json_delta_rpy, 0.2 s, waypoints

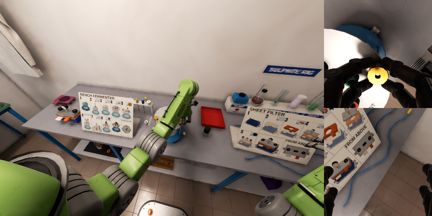R 425 -613 1119, 33 -47 -82, -82 -57 0, 126, tips 18 -74 147, 18 74 147, -18 74 147, -18 -74 147. L 574 -15 1012, 0 0 -100, -79 -62 0, 9, tips 18 12 147, 18 -13 147, -18 -15 146, -18 13 147. Base. Camera 114 15 1573, 69 15 -70, 21 -98 0

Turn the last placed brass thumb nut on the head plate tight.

{"right": {"position": {"x": -0.1, "y": 0.0, "z": 0.0}, "thumb": {"thumb_x": 0.0, "thumb_y": 0.1, "thumb_z": 0.0}, "index": {"index_x": 0.0, "index_y": -0.1, "index_z": 0.0}, "middle": {"middle_x": 0.0, "middle_y": -0.1, "middle_z": 0.0}, "ring": {"ring_x": 0.0, "ring_y": 0.1, "ring_z": 0.0}}, "left": {"position": {"x": -0.2, "y": -0.1, "z": 0.1}, "grip": 0.02, "thumb": {"thumb_x": 0.0, "thumb_y": -4.3, "thumb_z": -1.4}, "index": {"index_x": 0.0, "index_y": 5.7, "index_z": -1.8}, "middle": {"middle_x": 0.0, "middle_y": 5.6, "middle_z": -1.5}, "ring": {"ring_x": 0.0, "ring_y": -5.7, "ring_z": -1.8}}, "base": {"forward": 0.0, "left": -0.2, "turn_left": 0.0}}
